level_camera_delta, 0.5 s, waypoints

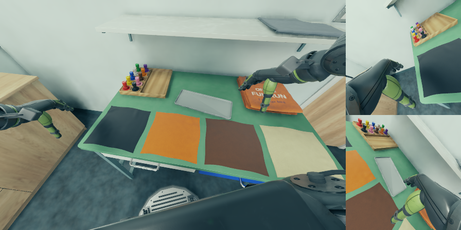R 283 277 313, 0 100 0, -21 0 98, 96, tips 15 -12 123, 21 106 124, 4 106 125, -13 107 122, -28 104 102. L -416 352 265, -1 99 14, 12 14 -98, 96, tips 15 12 123, 21 -104 125, 4 -106 125, -12 -107 122, -28 -104 103. Base. Head -12 50. Camera 501, 0 77 64, 100 0 0

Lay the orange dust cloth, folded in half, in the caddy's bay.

R498528523500488511500 L500500500t500500500i500498500m500500500r500500500l500499500 B500500500
